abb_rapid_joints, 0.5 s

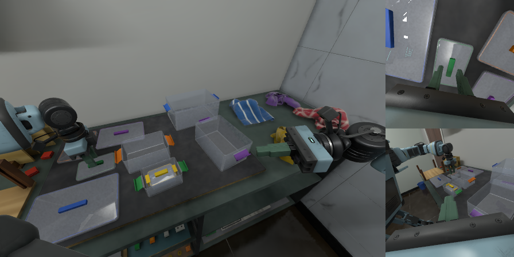R joints 107 54 -84 103 -25 50 -78, 479 -95 202, -13 96 -26, 99 14 0, 0. L joints 126 81 -105 109 89 -82 -23, 433 459 55, 0 -1 -100, 78 63 -1, 32. Torso joints 391. Base. Camera 202 20 484, 74 18 -64, 24 -97 0
T_ROB_R: MoveAbsJ [107.3,54.4,-83.7,103.4,-25.4,50.4,-78.5], vmax, fine, tool0;
T_ROB_R: g_MoveTo 0.0;
T_ROB_L: MoveAbsJ [125.8,80.7,-105.3,108.5,89.2,-82.1,-23.2], vmax, fine, tool0;
T_ROB_L: g_MoveTo 32.3;
Set_torso [391.0];
Set_base [0.0,0.0,0.0];

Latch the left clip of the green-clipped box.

T_ROB_L: MoveAbsJ [123.6,80.1,-106.0,107.8,88.1,-79.5,-23.2], vmax, fine, tool0;
Set_base [-0.1,0.1,0.0];
